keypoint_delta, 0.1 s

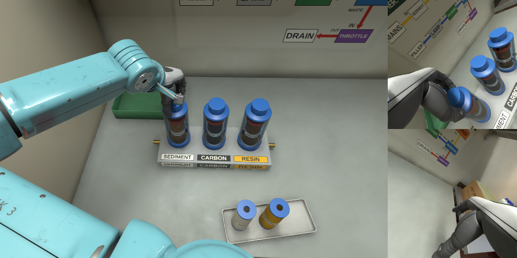R 513 412 138, 0 100 0, 53 0 85, 96, tips 15 -12 123, 21 106 124, 4 106 125. L -62 452 403, 0 100 -1, -34 -1 -94, 51, tips 15 -14 124, 22 -80 126, 4 -80 125. Base. Camera 671, -2 82 58, 100 2 0

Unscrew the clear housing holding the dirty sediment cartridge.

R500500500 L499499500479501510525499495t500500500i500500500m500500500 B500500500
